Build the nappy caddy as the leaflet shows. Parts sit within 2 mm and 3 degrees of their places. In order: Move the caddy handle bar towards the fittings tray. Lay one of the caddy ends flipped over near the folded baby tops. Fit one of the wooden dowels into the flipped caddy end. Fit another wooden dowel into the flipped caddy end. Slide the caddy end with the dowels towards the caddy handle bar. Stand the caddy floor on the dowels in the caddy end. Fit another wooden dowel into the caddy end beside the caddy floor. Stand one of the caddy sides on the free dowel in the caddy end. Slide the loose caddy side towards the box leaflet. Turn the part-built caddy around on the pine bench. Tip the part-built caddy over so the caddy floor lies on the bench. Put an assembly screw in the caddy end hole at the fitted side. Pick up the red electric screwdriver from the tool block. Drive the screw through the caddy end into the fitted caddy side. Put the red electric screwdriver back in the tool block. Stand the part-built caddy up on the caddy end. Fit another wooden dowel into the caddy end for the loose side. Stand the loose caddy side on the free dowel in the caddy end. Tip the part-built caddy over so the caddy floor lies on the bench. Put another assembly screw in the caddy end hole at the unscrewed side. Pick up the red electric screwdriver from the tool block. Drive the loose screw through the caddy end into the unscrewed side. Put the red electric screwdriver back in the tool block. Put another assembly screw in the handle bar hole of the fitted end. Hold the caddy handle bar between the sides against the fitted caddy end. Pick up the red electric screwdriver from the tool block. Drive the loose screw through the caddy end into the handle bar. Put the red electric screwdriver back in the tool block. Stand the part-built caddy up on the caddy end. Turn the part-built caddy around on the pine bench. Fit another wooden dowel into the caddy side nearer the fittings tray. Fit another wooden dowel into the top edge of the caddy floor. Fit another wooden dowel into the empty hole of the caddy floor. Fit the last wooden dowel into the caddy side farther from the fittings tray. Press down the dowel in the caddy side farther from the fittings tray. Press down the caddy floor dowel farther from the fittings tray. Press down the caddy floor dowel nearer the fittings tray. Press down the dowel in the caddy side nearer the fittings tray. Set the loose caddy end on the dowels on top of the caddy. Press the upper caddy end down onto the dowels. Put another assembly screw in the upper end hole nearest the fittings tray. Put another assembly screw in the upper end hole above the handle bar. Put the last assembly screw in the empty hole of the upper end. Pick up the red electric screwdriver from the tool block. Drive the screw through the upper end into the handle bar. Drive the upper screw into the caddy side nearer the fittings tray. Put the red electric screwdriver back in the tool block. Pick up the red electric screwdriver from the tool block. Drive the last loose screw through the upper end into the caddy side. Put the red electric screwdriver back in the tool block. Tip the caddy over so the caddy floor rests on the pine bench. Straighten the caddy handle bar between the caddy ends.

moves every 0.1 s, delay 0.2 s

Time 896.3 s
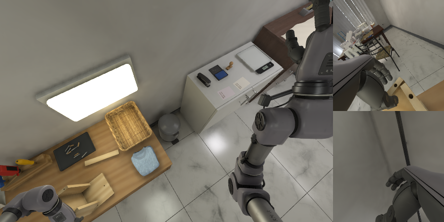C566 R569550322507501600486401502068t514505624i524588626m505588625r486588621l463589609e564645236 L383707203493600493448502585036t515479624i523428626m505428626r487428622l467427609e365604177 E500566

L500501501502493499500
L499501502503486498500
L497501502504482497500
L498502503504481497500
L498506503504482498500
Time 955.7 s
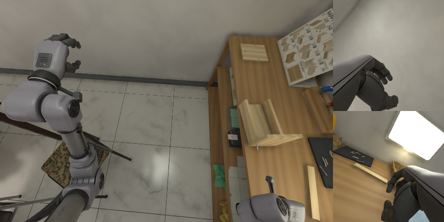C566 R611671221526596507592477467007t515531609i522563610m505543574r489540566l473538559e577628145 L424590339498567574490573433036t515478624i523428625m505428626r487428622l467427610e426643243 E500566

B501499500
B505496498
B513489495
B523480491
B533472488
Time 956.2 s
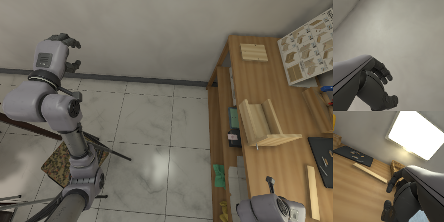C566 R610671221526596506592477467007t515531609i522563610m505543574r489540566l473538559e577628145 L424590338498567574490573433036t515478624i523428625m505428626r487428622l467427610e427643244 E500566

B541466486
B546461484
B550457482
B552456481
B552455481
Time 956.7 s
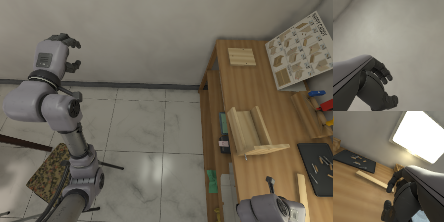C566 R611671221526596507592477467007t515531609i522563610m505543574r489540566l473538559e577628145 L424590339498567574490574433036t515478624i523428625m505428626r487428622l467427610e426643243 E500566

B549458482
B544462484
B539467486
B531473489
B523481491
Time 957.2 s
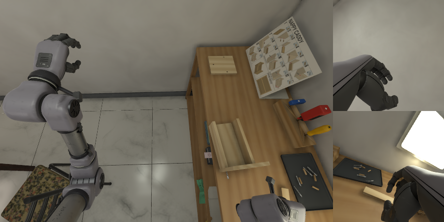C566 R611671221526596507592477467007t515531609i522563610m505543574r489540566l473538559e576628145 L424590339498567574490574433036t515478624i523428625m505428626r487428622l467427610e426643243 E500566

B513489495
hold
hold
hold
hold
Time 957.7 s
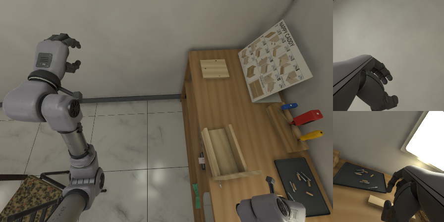C566 R611671221526596506592477467007t515531609i522563610m505543574r489540566l473538559e577628145 L424590339498567574490573433036t515478624i523428625m505428626r487428622l467427610e426643243 E500566

hold
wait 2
Rt500499501i500501502m500500501
Rt500494507i501509509m500501509r500499504l500500501
Rt499479515i502524516m500512532r501498521l501498513
Rt500465514i503534513m500541547r499521548l499508537
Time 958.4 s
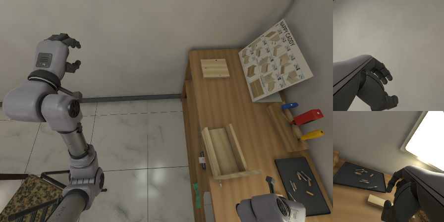C566 R611671221526596506592477467008t515530609i522564611m505543575r489540566l473538559e577628145 L424590339498567574490573433036t515478624i523428625m505428626r487428622l467427610e426643243 E500566

Rt500465507i503529506m500554540r496555552l493539547
Rt501476500i502520499m500550520r495567534l488560532
Rm500527503r496549509l488556508
Rm500513500r498519498l494529496
Rr499506498l497512495
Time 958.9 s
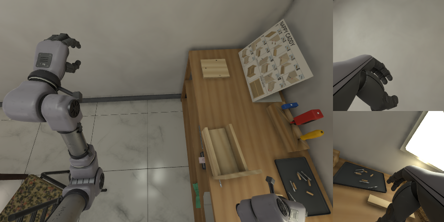C566 R611671221526596506592477467096t515490623i526604625m505598626r485594624l465581609e577628145 L424590339498567574490573433036t515478624i523428625m505428626r487428622l467427610e426643243 E500566

hold
hold
Rr500501500
Rl500501500
hold
hold
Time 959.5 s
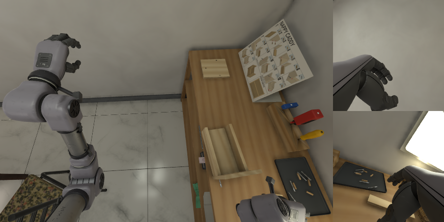C566 R611671221526596506592477467096t515488623i526605625m505606626r484606621l460602603e577628145 L424590339498567574490573433036t515478624i523428625m505428626r487428622l467427610e426643243 E500566

R503489511500494498500t500506502i500498501m500499500r500498500l500499501
R507476523499488496500t500510502i500495501m500496500r500495500l501497502
R511466536498482493500t500512501i499492501m500492500r501492500l501494503
R512464543497479492500t500512500i499490500m500490500r501490500l502492504
R512466548496478491500t500509500i499490500m500489500r501489500l502491504
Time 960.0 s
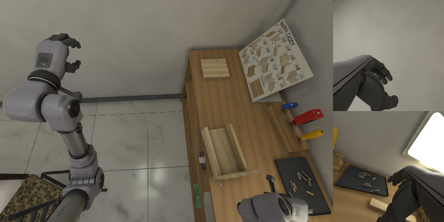C566 R613665227529595508594474478092t515495625i525601626m505604625r484603622l461601604e583628149 L424590339498567574490573433036t515478624i523428625m505428626r487428622l467427610e426643243 E500566

R514469552495479490500t500503500i499491500m500489500r501489500l501495502
R518476554494483490500t500503500i500497500m500495500r500495500l501496502
R522482554493487491500i500497500m500495500r500496500l501496501
R527486555493491492500t500510500m500499500
R532489553493495494500t499500500i500501500l500501500
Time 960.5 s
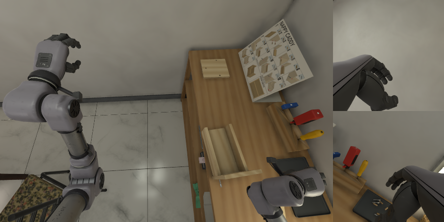C566 R621649252540591511590459513069t515505625i524588626m505590625r485589621l463590609e600630168 L424590339498567574490573433036t515478624i523428625m505428626r487428622l467427610e426643243 E500566

R536492551493499496500t500502500i500499500m500499500l500502499
R538494549494502498500t500496500l499504499
R539495546495504501500i500499500l500502499
R539495542495505504500
R539495538496506507500
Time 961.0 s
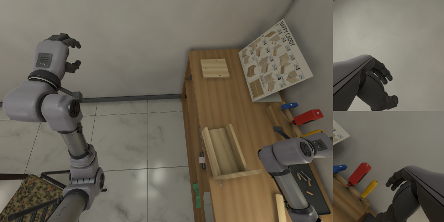C566 R639645278546589502586455523064t515508625i524587626m505588625r486588621l464586610e606633196 L424590339498567574490574433036t515478624i523428625m505428626r487428622l467427610e426643243 E500566

R537496535497507509500
R533498532498507510500
R530499531499507512500l500499500
R526500529500506514500
R521500527501506515500
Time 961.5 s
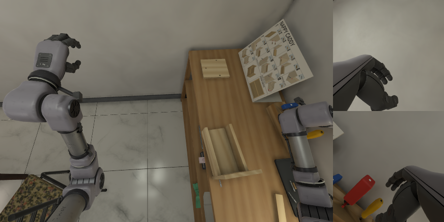C566 R658642296532594491594470515066t515506625i524587626m505587626r486588621l463588609e607629222 L424590339498567574490574433036t515478624i523428625m505428626r487428622l467427610e426643243 E500566

R516500524502505515500
R511501522502504514500l500500501
R507501517502503511500
R503501512502502508500
R500501506
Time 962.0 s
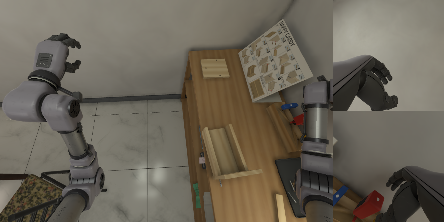C566 R667642308506599491600495506066t515506625i524587626m505587626r486588621l463588609e606620241 L424590339498567574490574433036t515478624i523428625m505428626r487428622l467427610e426643243 E500566

R499501502500500502500
hold
hold
R501510499
R502522499500499500500
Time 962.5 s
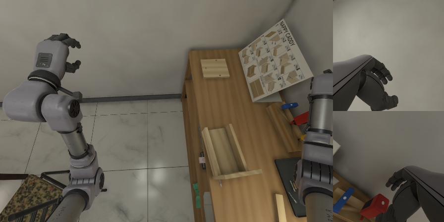C566 R667642311500600493600500505066t515506625i524587626m505587626r486588621l464587610e606619243 L424590339498567574490573433036t515478624i523428625m505428626r487428622l467427610e426643243 E500566

R502532499500498500500
R501535500
R501534500
R500532500
R500525500
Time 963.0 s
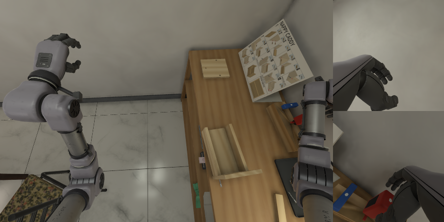C566 R668655311500600492600500507066t515506625i524587626m505587626r486588621l464587610e604622241 L424590339498567574490573433036t515478624i523428625m505428626r487428622l467427610e426643243 E500566

R500518500
R500509500
hold
R500500500
hold
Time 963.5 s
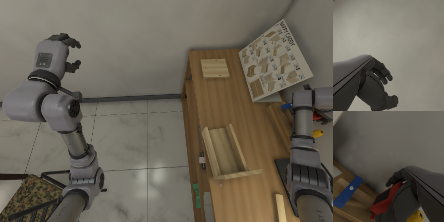C566 R668665310500600493600500507066t515506625i524587626m505587626r486588621l464587610e602624241 L424590339498567574490573433036t515478624i523428625m505428626r487428622l467427610e426643243 E500566

Rm500498500r500498500
Rt500503500i500497500m500495500r500495500l501496500
hold
Rm500495500r500495500
Rt500503500i500497500m500495500r500495500l501497499
Rt500503500i500496500m500495500r500495500
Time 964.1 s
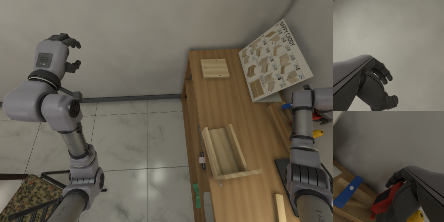C566 R668664311500600493600500507060t515509625i524584626m505583626r486583621l464583610e602624241 L424590339498567574490573433036t515478624i523428625m505428626r487428622l467427610e426643243 E500566

Rt500504500m500495500r500495500l501496500
Ri500496500m500495500r500495500l501495500
Rt500504500i500495500m500494500r500495500l501494500
Rt500504500i500495500m500494500r500495500
Rt500504500i499494500m500494500r500495500l501495500
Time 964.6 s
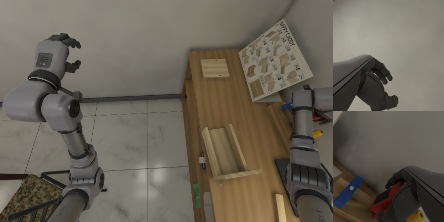C566 R668664311500600493600500507048t515513625i523579626m505575626r487575622l466576609e602624241 L424590339498567574490573433036t515478624i523428625m505428626r487428622l467427610e426643243 E500566

Rt500505500i499494500m500494500r500495500l501495500
Rt500499500i499493500m500499500r500495500l501495500
Ri499493499r500495500l501495500
Ri499493499r500501500l501495500
Rt500504499i500498499m500498499r500499500l501495500
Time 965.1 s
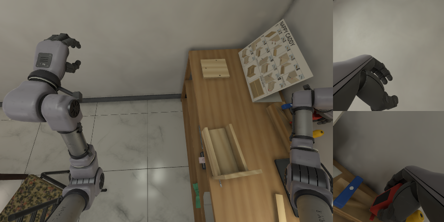C566 R668664311500600493600500507040t515514625i522570626m505570626r487569622l467569609e602624241 L424590339498567574490573433036t515478624i523428625m505428626r487428622l467427610e426643243 E500566

Rt501524496i499491498m500494498r500498499
Rt503542487i499482494m500489496r500495499
Rt505551479i498474490m500486495r501493498l500499500
Ri498473490
Rt505549479i498471489m500483494l500498500
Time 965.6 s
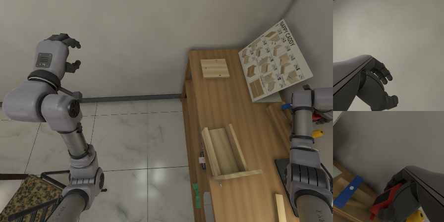C566 R668665310500600493600500507036t515518624i522569625m505569625r487569622l468564609e602624241 L424590339498567574490573433036t515478624i523428625m505428626r487428622l467427610e426643243 E500566

hold
hold
R500489500t506549479
R500478500
R501467500
R501462500
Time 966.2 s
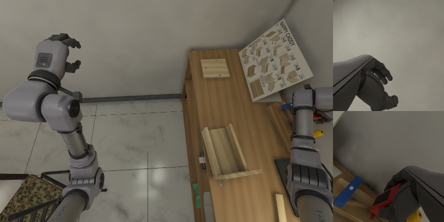C566 R667661310500600493600500507035t515518624i522568625m505569625r487569622l469562609e603624241 L424590339498567574490573433036t515478624i523428625m505428626r487428622l467427610e426643243 E500566

R501463500500500501500
R501467501
R501475501
R500481500
R500489500500500500500
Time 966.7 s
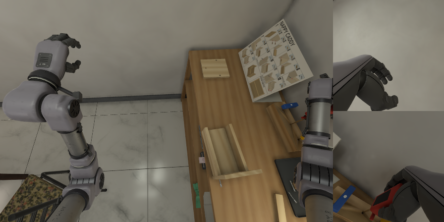C566 R668644311500600493600501507035t515518625i522568625m505569625r487569622l469562609e607619242 L424590339498567574490574433036t515478624i523428625m505428626r487428622l467427610e426643243 E500566

hold
hold
R500499500
R499497501500499500500
R492485504500496499500
R484470509500491498500
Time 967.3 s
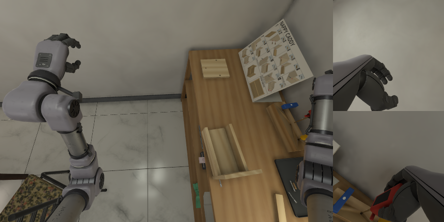C566 R667642311500600493600501507035t515518625i522568625m505569625r487569622l469562609e607618242 L424590339498567574490573433036t515478624i523428625m505428626r487428622l467427610e426643243 E500566

R474457513500486496500
R468450514500483496500
R463450513501481496500
R459450513502479495500
R456455512503478495500
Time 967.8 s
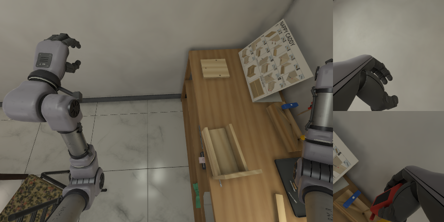C566 R654621316508600495595495531035t515518625i522568625m505569625r487569622l469562609e605618245 L424590339498567574490573433036t515478624i523428625m505428626r487428622l467427610e426643243 E500566

R453456512503476494500
R451459512505475494500
R449462512506474494500
R447465512508473493500
R446467512509473493500
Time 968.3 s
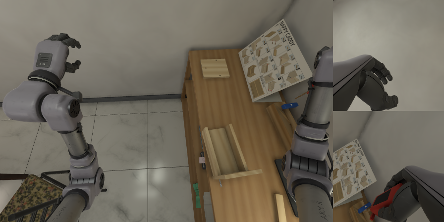C566 R631600323519598507573481566035t515518625i522568625m505569625r487569622l469562609e597619252 L424590339498567574490573433036t515478624i523428625m505428626r487428622l467427610e426643243 E500566

R445469512511473493500
R445470512513474493500
R445471512514475493500
R445472511515476494500
R445472509516476495500
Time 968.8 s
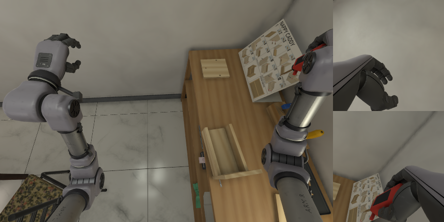C566 R603584331523590536533458585035t515518625i522568625m505569625r487569622l469562609e584623258 L424590339498567574490573433036t515478624i523428625m505428626r487428622l467427610e426643243 E500566

R446471507518478496500
R450472504518480497500
R457475503516483498500
R467480501513487499500
R477485500510491500500
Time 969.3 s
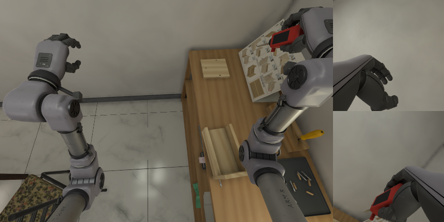C566 R577569335511574567498433574035t515518625i522568625m505568625r487569622l469562609e568627261 L424590339498567574490573433036t515478624i523428625m505428626r487428622l467427610e427643243 E500566

R487491500
hold
hold
hold
hold
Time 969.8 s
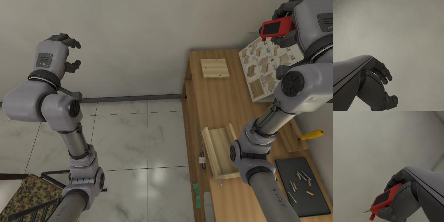C566 R571565335506568573493427568035t515518625i522568625m505568625r487568622l469562609e564627262 L424590339498567574490573433036t515478624i523428625m505428626r487428622l467427610e426643243 E500566

B499501495
B498502487
Rt507550478i498473489r500492498 B497503477
B497504468
B496505459
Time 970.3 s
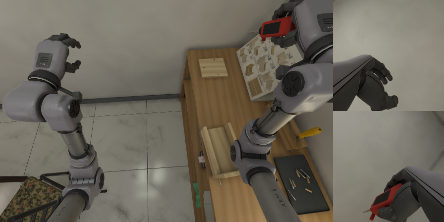C566 R571565335506568573493427568035t515518625i522568625m505568625r487568622l469562609e564627262 L424590339498567574490573433036t515478624i523428625m505428626r487428622l467427610e426643243 E500566

B495506451
B494507442
B493508435
B492509430
B492510425
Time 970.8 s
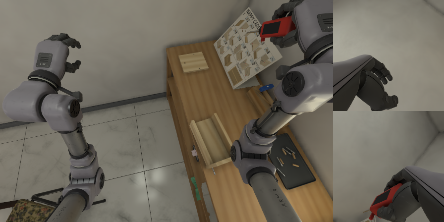C566 R571565335505568573493427568035t517518625i522568625m505568625r487567622l469562609e564627262 L424590339498567574490573433036t515478624i523428625m505428626r487428622l467427610e427643243 E500566

B492511420
Rt504550478 B492511416
B491511415
B491511412
B491511415
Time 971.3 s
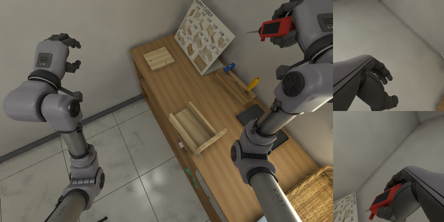C566 R571565336505568574493427568035t517518625i522568625m505568625r487567622l469562609e564627262 L424590339497567574490573433036t515478624i523428625m505428626r487428622l467427610e427643243 E500566

B492511415
B492511418
B492511418
B492510425
Rt503550478i498473490 B493509429
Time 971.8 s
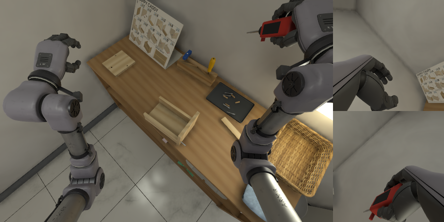C566 R571565335505568574493427568035t517518625i522568625m505568625r487567622l469562609e564627262 L424590339497567574490573433036t515478624i523428625m505428626r487428622l467427610e427643243 E500566

B493508435
B494507444
R500499500501500500500 B495506451
B496505459
B497504468
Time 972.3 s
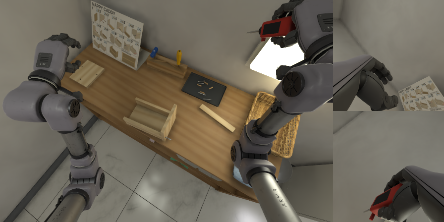C566 R571565335505567574493427567035t515518625i522568625m505568625r487568622l469562609e565627262 L424590339498567574490573433036t515478624i523428625m505428626r487428622l467427610e427643243 E500566

B497503477
B498502487
hold
hold
hold
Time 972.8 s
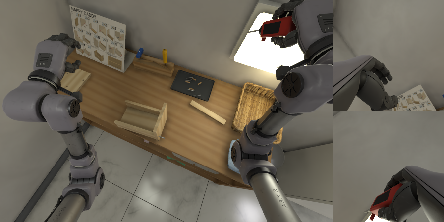C566 R571565335505567574493426567035t515518625i522568625m505568625r487568622l469562609e565628261 L424590339498567574490573433036t515478624i523428625m505428626r487428622l467427610e426643243 E500566

hold
hold
R495515503497494499500 L501508498498501500500
R489533505494488498500 L501516496495502499500
R485550504491483498500 L502526493492503498500
R481556501489480500500 L502532492490504498500
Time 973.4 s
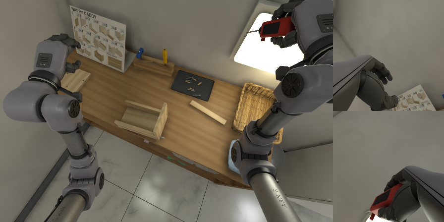C566 R569569336502569572488428569035t515518625i522568625m505568625r487568622l469562609e568630258 L424592338498569573490572432036t515478624i523428625m505428626r487428622l467427610e425644241 E500566

R480561497487479502500 L502537492489504497500
R480560492487480504500 L502537491489504497500
R479560487487481506500 L502538491489504497500
R479559483487481507500 L502538491489505498500
R480558478487482510500 L502539491489505498500
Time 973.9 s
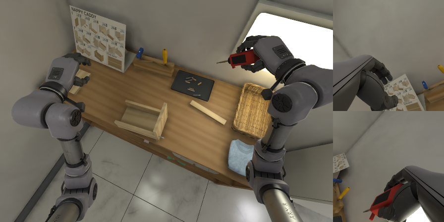C566 R559599335479581554466442574035t515518625i522568625m505568625r487568622l469562609e581638240 L425610333506580559488560421036t515478624i523428625m505428626r487428622l467427610e418646232 E500566

R481556475486483512500 L502538491489505497500
R481554470485485514500 L502538491489504497500
R481552468485486517500 L502537492489504497500
R482552463484488520500 L502538492488505497500
R485549461484491522500 L502537491489505498500
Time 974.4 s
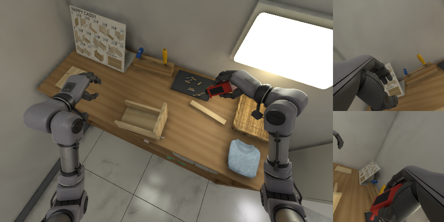C566 R547628321450583524454451575035t515518625i522568625m505568625r487568622l469562609e590642221 L426630328513590542483544412036t515478624i523428625m505428626r487428622l467427610e412647222 E500566

R487547460483495524500 L502538491489504498500
R490545460483498526500 L503538491489504497500
R494543462483503527500 L503539491489505497500
R498540465483507526500 L502539492489505498500
R502540468483511525500 L502539492489504498500
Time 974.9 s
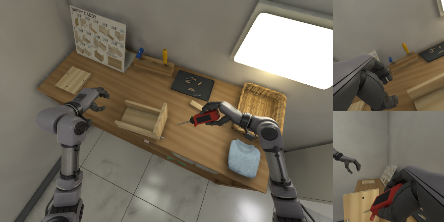C566 R538651301418558497466456583035t515518625i522568625m505568625r487568622l469562609e595642200 L428650323520595522477526406036t515478624i523428625m505428626r487428622l467427610e410648217 E500566

R507540471483514523500 L502538492489504497500
R510542472482518520500 L502536492489504497500
R512543472482519517500 L501532492490504498500
R514542473483519514500 L502527494492503499500
R515540475484518511500 L502524495493503499500
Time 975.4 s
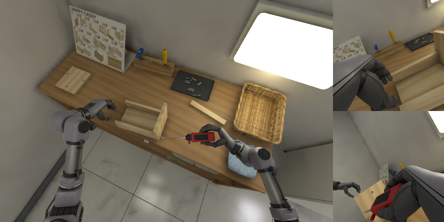C566 R540671286403521508503475597035t514518625i522568625m505568626r487568622l469562609e593640181 L429669318525597501471509405036t515478624i523428625m505428626r487428622l467427610e411648217 E500566

R512532480487515507500 L502518496495502499500
R508524485491511505500t507550478m500483492 L501514497496502499500
R504512491495506502500
R502504497 L500502500
hold
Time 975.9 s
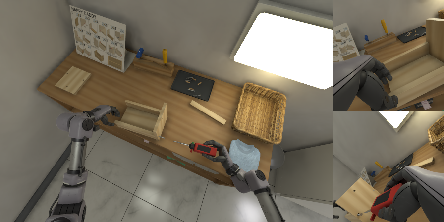C566 R545687276405510531531499595035t514518625i522568625m505568625r487568622l469562609e589639171 L430679315527596490466500406036t515478624i523428625m505428626r487428622l467427610e413649218 E500566

hold
hold
hold
hold
R499498501
hold
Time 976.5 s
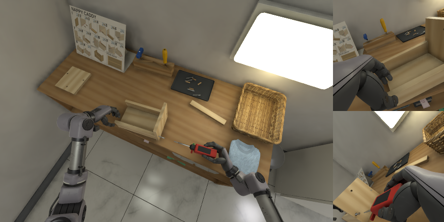C566 R546688275406510531531500595035t515518625i522568626m505568625r487568622l469562609e590639171 L429679315527596490466500406036t515478624i523428625m505428626r487428622l467427610e412649218 E500566

R500499501500500501500
hold
hold
R496499501 L503511500
R492499502 L506521499
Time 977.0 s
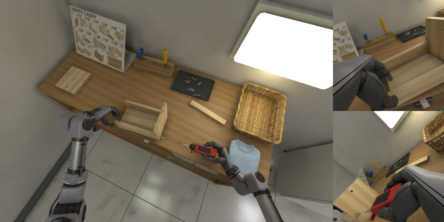C566 R545687276406510531531500595035t515518625i522568626m505568625r487568622l469562609e589639171 L429679315527596490466500406036t515478624i523428625m505428626r487428622l467427610e412649218 E500566

R490499503 L508528498
R490500503 L507527499
R491500502 L506524499500499500500
R493499502 L505518499
R497499501 L503509499
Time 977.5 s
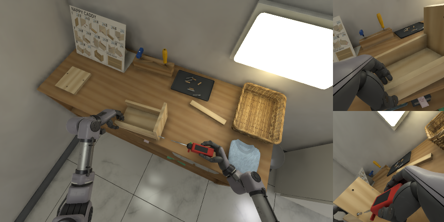C566 R541687277406510531531500595035t515518625i522568626m505568625r487568622l469562609e585641171 L433691314527596490467500406036t515478624i523428625m505428626r487428622l467427610e419651216 E500566

hold
hold
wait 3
R500500499
hold
hold
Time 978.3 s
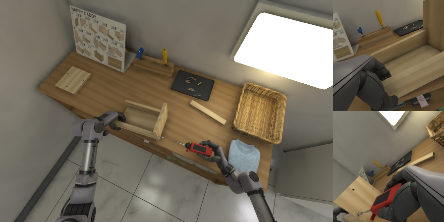C566 R540687277406510531531500595035t515518625i522568626m505568625r487568622l469562609e584641171 L433693314527596491467500406036t515478624i523428625m505428626r487428622l467427610e420651216 E500566

hold
Rt508550478m500483493r500492497 Lt500499500i500501500m500502500r500503499l500501500
Lt500496500i500505500m500506500r501506499l501504500
hold
Lt500496500i500505500m500506500r500505500l501504500
Lt500497500i500505500m500506500r500504500l501505500
